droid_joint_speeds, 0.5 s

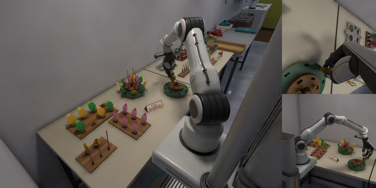R joints 44 47 73 -37 57 -18, 502 -521 83, -55 -3 -83, 69 -57 -44, 0, tips 21 54 176, 34 73 178, 8 74 178, -15 61 79, -31 59 72. Torso joints 551. Base. Camera -41 508 698, 53 -62 -57, -76 -65 -1

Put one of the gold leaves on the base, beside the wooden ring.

[0.00, 0.01, 0.01, 0.00, -0.02, 0.02, 1.00, 0.000, -0.009, 0.002, 0.001, 0.003, 0.001, 0.001, 0.004, 0.002, 0.000, 0.000, 0.000, 0.000, 0.000, 0.000, 0.000, 0.000, 0.000, 0.000]
